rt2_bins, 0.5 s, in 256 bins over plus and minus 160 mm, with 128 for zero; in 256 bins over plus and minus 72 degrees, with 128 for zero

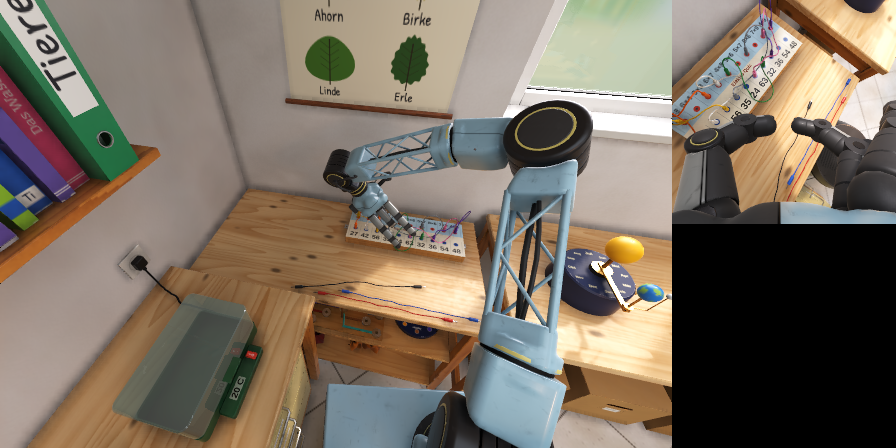R 701 62 268, 11 -61 -79, -92 -36 15, 17, tips 0 -21 158, 30 124 157, 0 19 160, -30 120 161. Base. Camera 20 208 932, 70 4 -72, 5 -100 0

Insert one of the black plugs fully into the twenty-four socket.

0 71 72 71 118 124 108 225 128 128 128 128 128 128 128 128 128 128 128 128 128 128 128
